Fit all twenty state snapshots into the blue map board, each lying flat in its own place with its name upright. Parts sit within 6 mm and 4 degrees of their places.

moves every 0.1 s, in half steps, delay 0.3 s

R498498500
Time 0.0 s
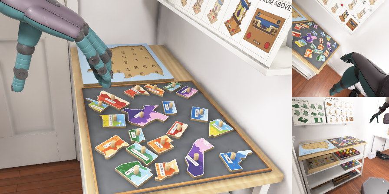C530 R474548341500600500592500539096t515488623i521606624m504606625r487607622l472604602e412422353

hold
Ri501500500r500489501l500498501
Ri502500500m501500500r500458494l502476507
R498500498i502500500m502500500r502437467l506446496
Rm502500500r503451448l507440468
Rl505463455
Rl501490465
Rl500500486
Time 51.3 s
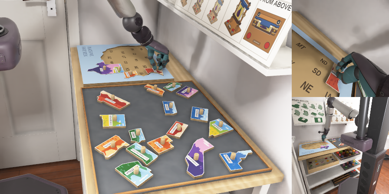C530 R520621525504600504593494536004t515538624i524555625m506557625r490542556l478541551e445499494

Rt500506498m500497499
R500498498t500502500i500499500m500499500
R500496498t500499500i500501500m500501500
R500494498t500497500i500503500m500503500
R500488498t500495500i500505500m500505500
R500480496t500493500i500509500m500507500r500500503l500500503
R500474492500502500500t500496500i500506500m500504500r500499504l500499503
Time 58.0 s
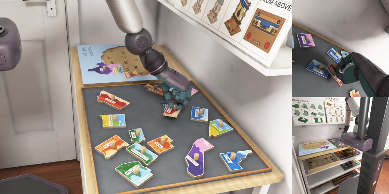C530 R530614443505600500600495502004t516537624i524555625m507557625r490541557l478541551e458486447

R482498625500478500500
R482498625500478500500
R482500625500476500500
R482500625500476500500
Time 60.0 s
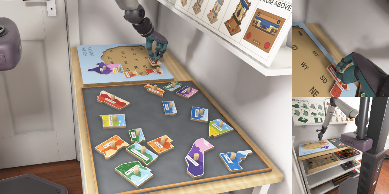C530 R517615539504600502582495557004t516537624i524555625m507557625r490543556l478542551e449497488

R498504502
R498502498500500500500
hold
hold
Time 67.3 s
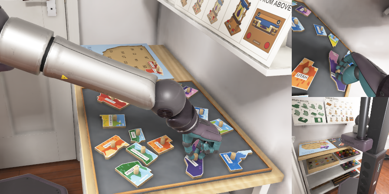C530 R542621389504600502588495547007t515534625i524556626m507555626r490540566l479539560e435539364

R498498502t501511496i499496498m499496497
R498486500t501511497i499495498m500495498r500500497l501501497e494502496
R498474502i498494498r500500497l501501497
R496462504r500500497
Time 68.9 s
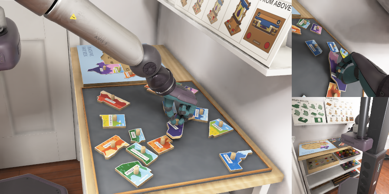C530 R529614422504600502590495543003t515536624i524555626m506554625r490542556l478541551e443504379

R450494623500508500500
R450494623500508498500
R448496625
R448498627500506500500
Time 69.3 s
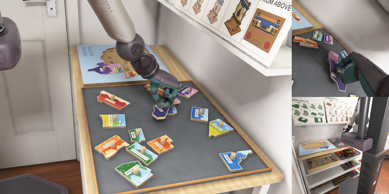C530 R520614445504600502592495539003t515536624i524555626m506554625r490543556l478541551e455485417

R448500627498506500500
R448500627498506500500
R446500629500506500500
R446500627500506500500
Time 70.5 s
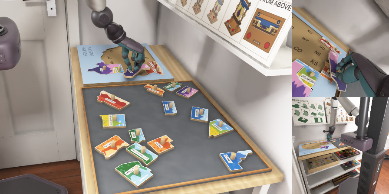C530 R493614512505600501596495528003t515536624i524555626m506554625r490543556l478541551e432483491

R448498625500506500500
R446498627500506498500
R446496629500506498500
R448496625502506498500
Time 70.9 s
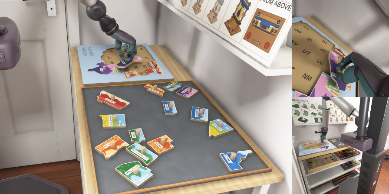C530 R486614531504600501597496525003t515536624i524555626m506553625r490543556l478541551e414489506

R452494615
R459498598500504498500
R462498588500504498500
R468500576500504500500t500510497m500497499
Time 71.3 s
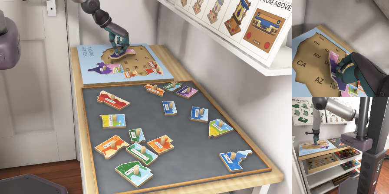C530 R477614554505600501598495521003t515536624i524555626m506553625r490543556l478541551e382510521

R471502567502504500500
R477506553
R482510543500502500500
R487512531500502500500
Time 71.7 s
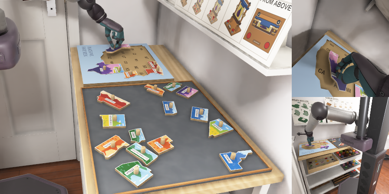C530 R470614569505600500598495519003t515536624i524555626m506554626r490543556l478541551e371525523

R491514522
R495512512
R496508504
hold
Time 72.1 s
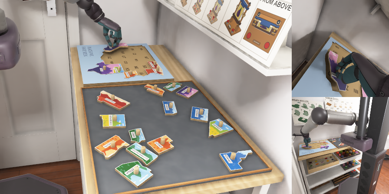C530 R467617578505600500598495517003t515536624i524555626m507554626r490543556l478541551e369533524

hold
hold
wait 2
R500498496
R500496494
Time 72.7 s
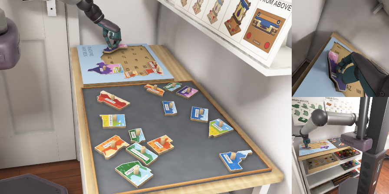C530 R467618578505600500598495517003t515536624i524555626m507554626r490543556l478541551e369534524

hold
R500496496
R500498498
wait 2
R498500498500504494500
R498504498502506490500
R496510498
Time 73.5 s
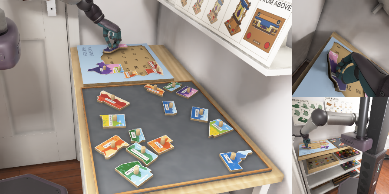C530 R467618578505600500598495517003t515536624i524555626m507554626r490543556l478541551e370534524

R498512498
R498510500500502498500
R494508500
R492506500
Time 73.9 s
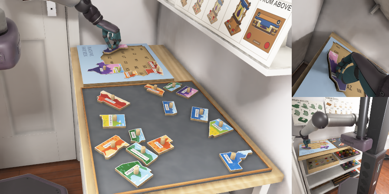C530 R467619578510600501598490514003t515536624i524555626m507554626r490543556l478541551e367538524

R494504500
Re496512498
hold
hold
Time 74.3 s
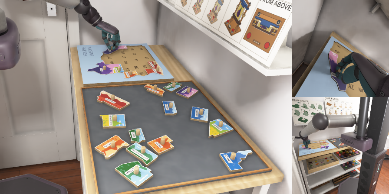C530 R466621579510599500599490514003t515536624i524555626m507554626r490543556l478541551e367540523

hold
hold
R498498498
R498498500
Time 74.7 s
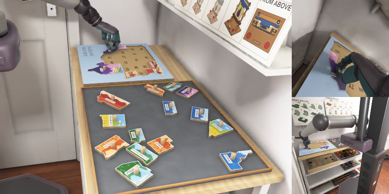C530 R466621579510599500599490514003t515536624i524555626m507554626r490543556l478541551e366541523

hold
R498500500
hold
Rt501509497i499493497m499495498
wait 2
R498498498t501505499i499497499m500498499
R498496498t501500500i500501500m501500500
Rt500498500i500503500m501502500
R498494498t500496500i500504500m500504500
R498488498t500492500i500510500m500511500r500499502l500499501
R500480498t500494500i499509500m500511499r500496504l501498505
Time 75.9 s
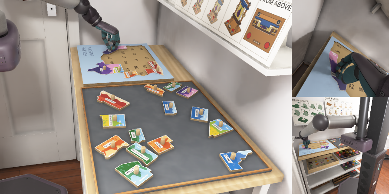C530 R466621579510600500599490514005t515535624i525555625m506555626r490543556l478541551e366541523

R502474492t500498500i499505500r500499505l501498505
R501472486m500501500r500499503l501498504
R502478468500498500500i500499500r500501504l500500504
R506484452m500498500
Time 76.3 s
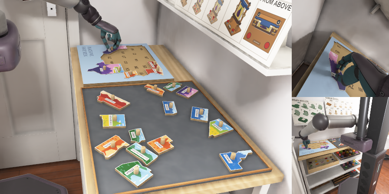C530 R465620579510600500599490514020t515529624i524564625m506564625r490542558l478540552e366540523

R510490423500498502500r500501503l500500503
R513494401500496502500r500500502
R514496381e510418492
R516498371500496500500r500499501e527402489
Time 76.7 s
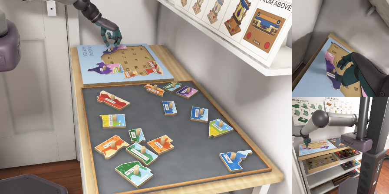C530 R466616573510600501598490515020t515529624i524564625m506565625r490541563l478539558e364533522

R517500365500496500500r500499501e561382485
R517502363500496502500
R517500361500496502500
R515498363498496502500
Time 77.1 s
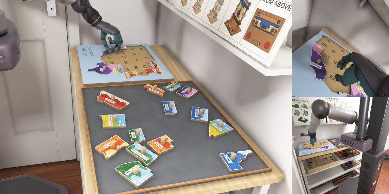C530 R469615553509600501598491517020t515529624i524564625m506565625r490541565l478539560e370515521

R515496365498496500500
R513496367500494500500
R515496367
R515496367502494502500
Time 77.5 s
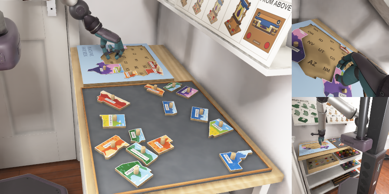C530 R472616532508600501598492519020t515529624i524564625m506565625r490540566l478539560e390495514

R515498367
R515500367500496502500
R515500365500496502500
R515500365500494502500
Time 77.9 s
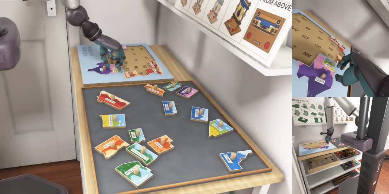C530 R475615509508600501597492522020t515529624i524564625m506565625r490540566l478539560e415483501

R515498365e584496416
R515498365500496502500e576500414
R515498365500496502500
R515500367500496502500
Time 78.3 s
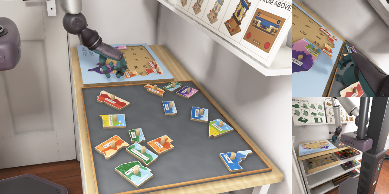C530 R478615483507600501596493525020t515529624i524564625m506565625r490540566l478539560e437480483

R514500371500496502500
R512500381500496502500
R511498391500496500500
R511500403500496500500
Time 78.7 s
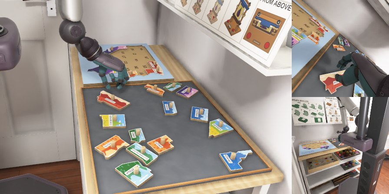C530 R481615460506600501596494527020t515529624i524564625m506565625r490540566l478539560e448480466

R510500415500496500500e523510441
R508502425
R505504440
R506506450500498500500
